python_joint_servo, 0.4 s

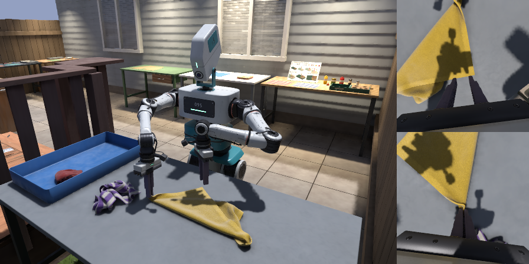R joints 95 -8 -115 41 -68 72 -45, 593 27 35, 8 5 -100, 100 1 8, 3. L joints 75 47 -72 117 -99 103 30, 407 203 73, 4 6 -100, -61 -79 -7, 37. Torso joints 306. Base. Camera 1315 779 739, -77 -52 -37, -55 83 -1
right.servo_j([1.665, -0.138, -2.016, 0.722, -1.180, 1.263, -0.780])
right.gripper.move(0.003)
left.servo_j([1.307, 0.820, -1.258, 2.047, -1.733, 1.796, 0.524])
left.gripper.move(0.037)
torso.move(0.306)
base.move(0.000, 0.000, 0.000)

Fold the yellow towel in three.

right.servo_j([1.662, -0.139, -2.016, 0.720, -1.181, 1.262, -0.781])
right.gripper.move(0.000)
left.servo_j([1.341, 0.778, -1.329, 2.084, -1.731, 1.763, 0.677])
torso.move(0.308)
